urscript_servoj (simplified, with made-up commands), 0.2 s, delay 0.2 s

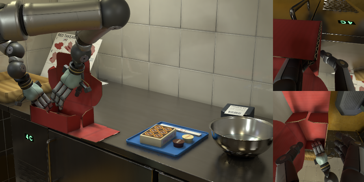R joints 100 47 -117 120 -40 0 -25, 466 -81 142, 9 48 -87, -99 -5 -13, 89, tips 0 -54 145, 23 55 147, 0 53 146, -23 54 147. L joints 82 38 -116 117 -48 -46 66, 503 132 33, 48 -8 -87, 4 100 -7, 4, tips 0 11 143, 23 -11 145, 0 -10 145, -23 -9 145. Torso joints 822. Base. Camera -558 -1325 632, 73 63 -28, 65 -76 0
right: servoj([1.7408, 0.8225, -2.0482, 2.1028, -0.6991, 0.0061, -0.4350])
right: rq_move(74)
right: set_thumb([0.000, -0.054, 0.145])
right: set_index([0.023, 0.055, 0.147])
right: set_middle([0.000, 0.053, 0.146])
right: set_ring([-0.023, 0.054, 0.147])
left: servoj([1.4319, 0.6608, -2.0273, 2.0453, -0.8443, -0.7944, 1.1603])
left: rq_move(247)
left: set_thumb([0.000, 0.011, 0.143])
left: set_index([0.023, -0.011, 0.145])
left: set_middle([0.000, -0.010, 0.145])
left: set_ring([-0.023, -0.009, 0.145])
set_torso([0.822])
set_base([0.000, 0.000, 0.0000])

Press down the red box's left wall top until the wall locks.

right: servoj([1.7501, 0.7018, -2.0310, 2.0658, -0.7556, -0.0229, -0.3775])
right: rq_move(110)
right: set_thumb([0.000, -0.044, 0.145])
right: set_index([0.023, 0.047, 0.147])
right: set_middle([0.000, 0.044, 0.146])
right: set_ring([-0.023, 0.047, 0.147])
left: servoj([1.4288, 0.6608, -2.0297, 2.0430, -0.8360, -0.7984, 1.1541])
left: rq_move(255)
left: set_thumb([0.000, -0.004, 0.135])
left: set_index([0.023, -0.005, 0.143])
left: set_middle([0.000, -0.001, 0.140])
left: set_ring([-0.023, 0.001, 0.140])
set_torso([0.823])
set_base([0.000, 0.000, 0.0001])
